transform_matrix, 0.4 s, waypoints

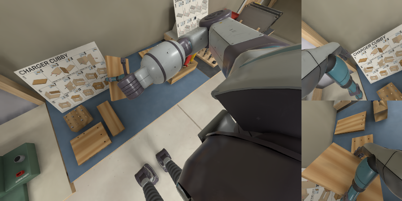R 597 -147 934, 81 37 -45, 5 -81 -58, 119, tips 21 -27 145, 30 139 148, 6 139 149. L 710 260 1134, 0 0 -100, -100 0 0, 119, tips 22 14 152, 30 -130 154, 6 -130 154. Base. Head -39 62. Camera 170 -40 1414, 36 -29 -89, -63 -78 0
right matrix: 0.584 0.047 0.810 0.597 -0.447 -0.815 0.370 -0.147 0.678 -0.578 -0.455 0.934; gripper: 0.119; thumb: 0.021 -0.027 0.145; index: 0.030 0.139 0.148; middle: 0.006 0.139 0.149
left matrix: -0.001 -1.000 -0.002 0.710 -1.000 0.001 -0.002 0.260 0.002 0.002 -1.000 1.134; gripper: 0.119; thumb: 0.022 0.014 0.152; index: 0.030 -0.130 0.154; middle: 0.006 -0.130 0.154
base: 0.000 0.000 0.000
head: -0.676 1.090

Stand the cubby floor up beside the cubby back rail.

right matrix: 0.500 0.343 0.795 0.606 -0.292 -0.797 0.528 -0.128 0.815 -0.496 -0.298 0.939; thumb: 0.021 -0.016 0.148; index: 0.029 0.116 0.154; middle: 0.006 0.131 0.150
left matrix: 0.000 -1.000 0.000 0.710 -1.000 0.000 0.000 0.260 0.000 0.000 -1.000 1.136
